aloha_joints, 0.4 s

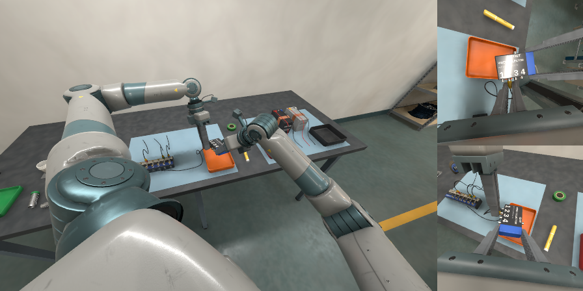R joints 58 -12 -67 96 -127 84 22, 462 330 153, 5 58 -82, 94 -30 -15, 60. L joints 61 81 -64 115 -73 85 16, 430 412 144, -13 -36 -92, -24 -89 38, 11. Torso joints 759. Camera 116 58 633, 52 46 -72, 66 -75 0
[1.069, 1.420, -1.113, 2.015, -1.274, 1.476, 0.287, 0.08, 1.021, -0.201, -1.161, 1.680, -2.212, 1.467, 0.383, 0.47, 0.759]

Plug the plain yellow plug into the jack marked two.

[1.069, 1.451, -1.107, 2.058, -1.266, 1.487, 0.372, 0.00, 1.015, -0.200, -1.150, 1.674, -2.171, 1.452, 0.339, 0.39, 0.759]
